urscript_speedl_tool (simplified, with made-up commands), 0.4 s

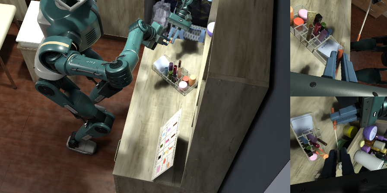R 107 1480 1182, 60 74 29, 48 -63 61, 12. L 135 1572 1262, -41 65 -64, -91 -32 26, 12. Base. Camera 1722, 1 86 52, 100 -1 0

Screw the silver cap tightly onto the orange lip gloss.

right: speedl(in_tool([-0.025, -0.001, 0.031, -0.01, -0.03, 0.01]), a=5)
right: rq_move(255)
left: speedl(in_tool([0.006, 0.001, 0.000, 0.00, 0.00, 0.00]), a=5)
left: rq_move(255)
set_base([0.000, 0.000, 0.000])
